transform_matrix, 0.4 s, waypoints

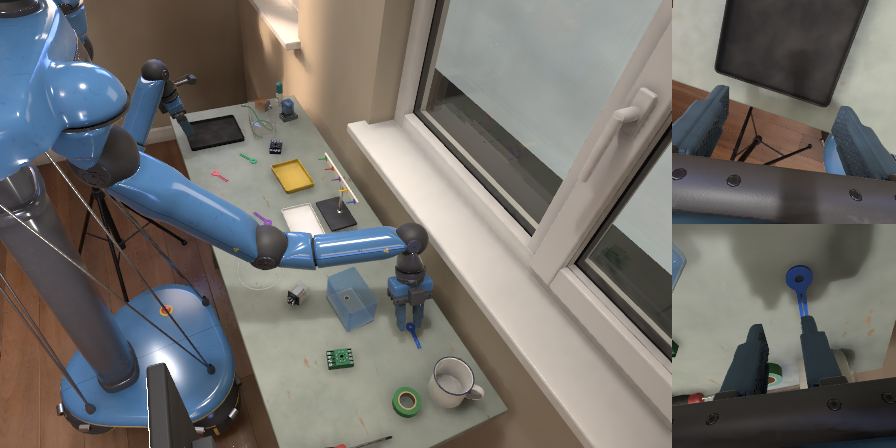R 582 -552 57, -10 -38 -92, 96 -27 0, 32. L 343 424 102, 27 21 -94, 1 -98 -21, 94. Base. Camera 88 -947 1007, 38 58 -72, 87 -50 6
right matrix: 0.245 0.964 -0.105 0.582 0.887 -0.267 -0.376 -0.552 -0.391 -0.001 -0.921 0.057; gripper: 0.032
left matrix: 0.963 0.005 0.268 0.343 -0.052 -0.977 0.207 0.424 0.263 -0.214 -0.941 0.102; gripper: 0.094
base: 0.000 0.000 0.000

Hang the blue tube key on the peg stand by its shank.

right matrix: 0.246 0.964 -0.103 0.600 0.887 -0.266 -0.377 -0.569 -0.391 0.001 -0.921 0.028
left matrix: 0.964 0.005 0.268 0.343 -0.052 -0.977 0.208 0.424 0.263 -0.214 -0.941 0.101
base: 0.000 0.000 0.001
